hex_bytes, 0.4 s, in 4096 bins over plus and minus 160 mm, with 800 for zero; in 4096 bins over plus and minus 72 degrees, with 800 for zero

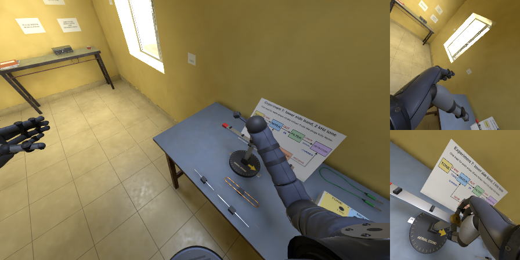R 297 560 459, -1 100 0, 80 1 61, 12, tips 17 28 106, 18 65 108, 7 45 63, -10 42 56, -22 42 51. L -394 264 251, 79 11 60, 61 -4 -79, 96, tips 15 12 123, 21 -106 124, 4 -106 125, -13 -107 122, -28 -104 102. Base. Head -12 45. Camera 755, 0 71 70, 100 0 0

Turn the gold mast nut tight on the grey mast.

8047F57F27FC8038BBFFF800800800800800800800800800800800800800800800800800800800800800000800800800800800800800800800800800800800800800800800800800800
